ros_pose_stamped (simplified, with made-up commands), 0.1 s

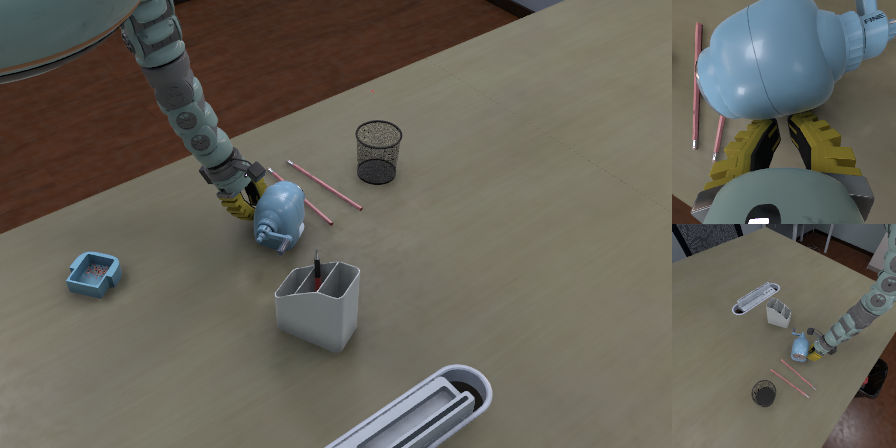R 388 -1 42, 21 -37 -91, -98 -6 -20, 12. Camera -416 -617 946, 64 35 -69, 49 -87 1
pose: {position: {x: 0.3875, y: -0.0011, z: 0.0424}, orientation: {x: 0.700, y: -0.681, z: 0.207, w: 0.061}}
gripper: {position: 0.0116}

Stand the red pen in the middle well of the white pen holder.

pose: {position: {x: 0.3887, y: -0.0064, z: 0.0425}, orientation: {x: 0.682, y: -0.698, z: 0.211, w: 0.059}}
gripper: {position: 0.0097}
